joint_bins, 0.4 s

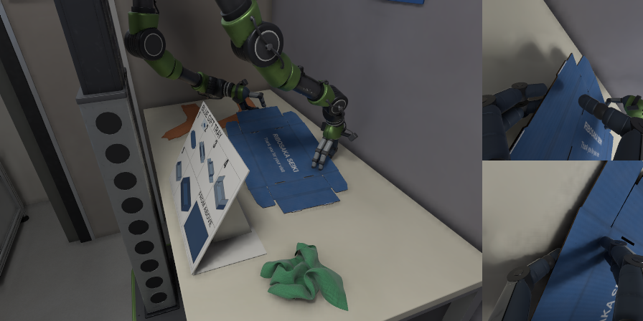R joints -11 25 34 15 -35 150, 553 -121 17, -20 -12 -97, -84 -49 23, 53, tips 0 -5 144, 12 61 148, -12 69 147. L joints 30 -18 74 99 -70 29, 433 215 103, 75 -23 -62, 33 -69 65, 40, tips 0 29 129, 12 -28 130, -12 -28 131. Torso joints 843. Base. Camera -3 -937 625, 24 81 -53, 95 -30 -4

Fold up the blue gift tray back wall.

128 125 132 131 129 125 75 128 132 125 128 128 128 128 127 128 124 135 121 111 135 140 80 128 128 128 128 128 128 128 127 128 128 128 128 128
